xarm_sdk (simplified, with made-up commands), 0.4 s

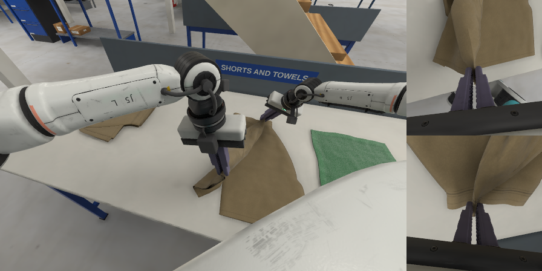R 526 -536 843, 48 -3 -88, 63 71 32, 8. L 313 -175 983, -17 -19 -97, -64 -72 25, 7. Base. Head -26 49. Camera 140 -34 1364, 59 -29 -75, -44 -90 0
right.set_servo_cartesian([526.1, -535.7, 842.7, 159.8, 21.1, 130.7])
right.set_gripper_position(52)
left.set_servo_cartesian([313.1, -175.5, 983.4, 165.5, 0.1, -41.8])
left.set_gripper_position(43)
base.move(0.0, 0.0, 0.0)
head.move(-25.8, 48.7)

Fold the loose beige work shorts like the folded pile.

right.set_servo_cartesian([523.4, -537.8, 831.1, 158.8, 20.6, 130.0])
right.set_gripper_position(45)
left.set_servo_cartesian([308.6, -180.6, 983.2, 164.7, 0.5, -41.8])
left.set_gripper_position(48)
head.move(-25.7, 48.8)
